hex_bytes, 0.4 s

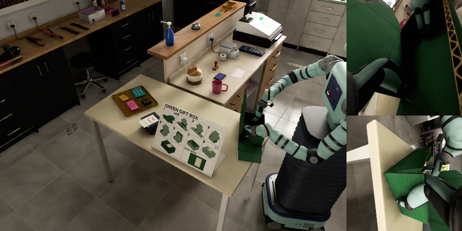R 508 1234 1373, -51 84 20, -25 8 -97, 7, tips 12 27 104, 17 45 102, 4 47 103. L 428 1236 1223, -25 96 11, 50 23 -83, 0, tips 11 -34 102, 18 -44 105, 4 -43 104. Base. Camera 2113, -1 65 76, 100 2 0

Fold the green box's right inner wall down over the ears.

80580A803800800800FFF7FD7A382A80983C8177FE823814800800800800800800FFF800800800800800800800800800800800800
